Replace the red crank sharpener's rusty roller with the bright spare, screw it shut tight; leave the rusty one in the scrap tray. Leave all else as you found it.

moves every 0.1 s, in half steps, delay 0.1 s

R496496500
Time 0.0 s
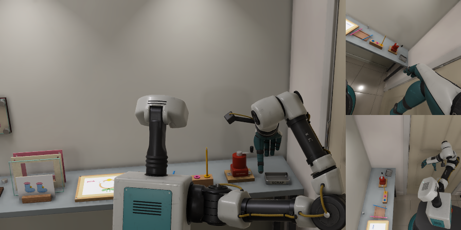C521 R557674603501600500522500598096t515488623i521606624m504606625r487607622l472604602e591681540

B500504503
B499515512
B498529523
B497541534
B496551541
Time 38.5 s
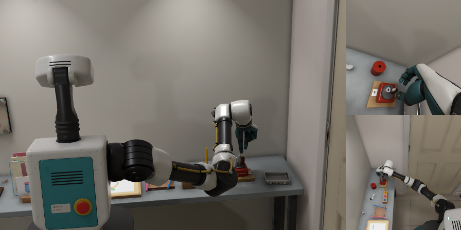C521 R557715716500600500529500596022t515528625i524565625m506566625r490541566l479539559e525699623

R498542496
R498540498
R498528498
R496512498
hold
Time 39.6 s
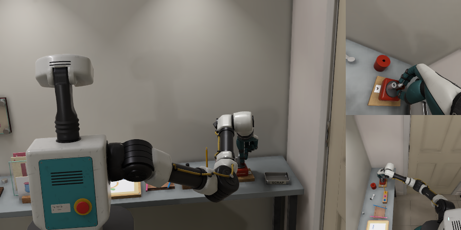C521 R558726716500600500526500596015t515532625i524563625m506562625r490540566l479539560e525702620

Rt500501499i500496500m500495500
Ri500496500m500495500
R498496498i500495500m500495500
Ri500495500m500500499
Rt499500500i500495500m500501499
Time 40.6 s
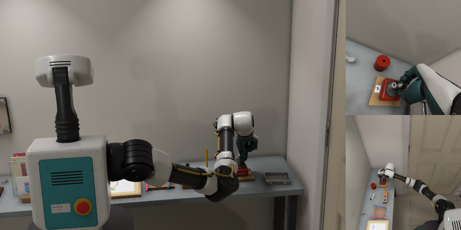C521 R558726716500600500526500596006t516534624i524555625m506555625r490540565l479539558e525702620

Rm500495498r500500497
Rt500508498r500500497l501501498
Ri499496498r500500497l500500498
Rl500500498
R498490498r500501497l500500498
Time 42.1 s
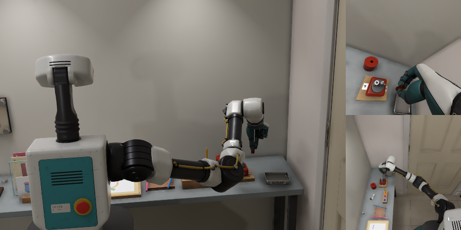C521 R569712712500600500530500595005t516534624i523555625m506554625r490543556l478542551e529693621

R583538465502508500500
R571554470500508500500
R554568477500506498500
R531566485500504498500
R513552489
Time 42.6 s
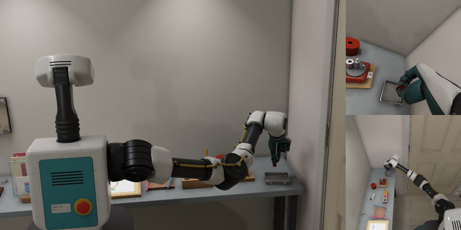C521 R588725705500600500536500593005t516534624i523555626m506554625r490543556l478542551e532690619

R503530494
hold
hold
hold
hold
R496506496
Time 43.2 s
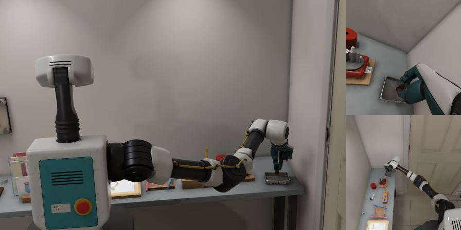C521 R589731705500600500537500593005t516534624i523555626m506554625r490543556l478542551e531692620

R496518496
R496528496
R496526498t499510497i499496498m500494497
R496520496
R496510496
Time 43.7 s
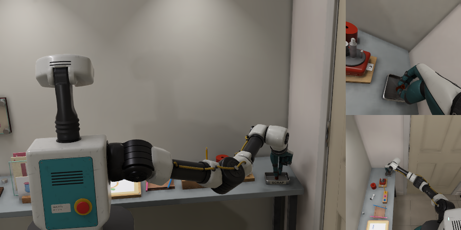C521 R589738705500600500537500593005t515534624i523555625m506554625r490543556l478542551e530694620

R496502496
hold
hold
Rt500505499i500498500m500497499
R496494496t500501500i500499500m500499500
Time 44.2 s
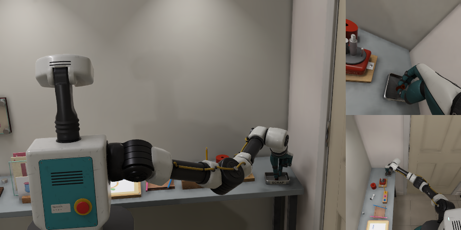C521 R589739705500600500537500593005t515534624i523555625m506554625r490543556l478542551e529695620

Rt500498500i500502500m500502500
Rt500496500i500504500m500504500
Rt500493500i500510500m500511500r500499502l500499501
R498492498i500509500m500511500r500497503l501498505
R498478498t500499500i500506500m500506500r500499505l500499504
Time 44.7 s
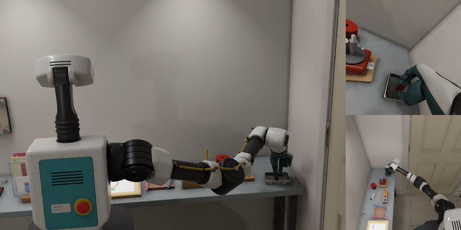C521 R589739704500600500537500593019t515528624i524562625m506562625r490542557l478541551e530695620

R494462497502502500500r500499503l501498504
R490440497502506500500r500501505l500499504
R482426498504510502500r500499505l501499504
R459416506504514504500r500499505
R432416514505518507500r500500502
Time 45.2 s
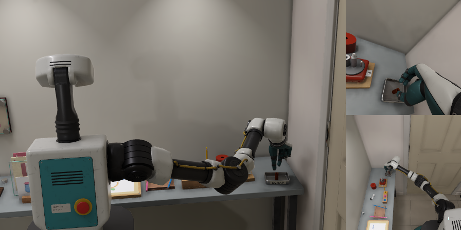C521 R587727705499600502541499591022t515528624i524565625m506565625r490541564l479539558e532693617

R412428520507520507500m501500500r500500501l500500501
R402444523507520507500
R395458527505520507500
R391468529505520508500
R387474530505520507500
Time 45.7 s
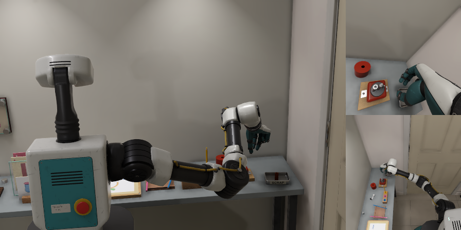C521 R564712711495600508556497583022t515528624i524565625m507565625r490540566l479539560e532695614

R389480530505518507500
R389486530505518507500
R389492530505518507500
R387496530506516505500
R387498530506516505500
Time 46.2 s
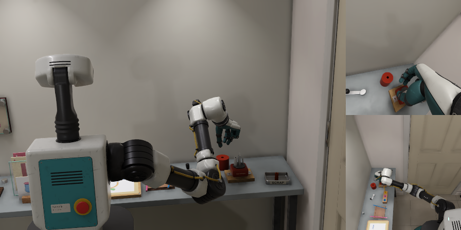C521 R536709720491599514569496572022t515528624i524565625m507565625r490540566l479539560e516708627

R387502530506518505500
R387506532505518507500
R387510532505518507500
R391512530506516505500
R391518530506518505500
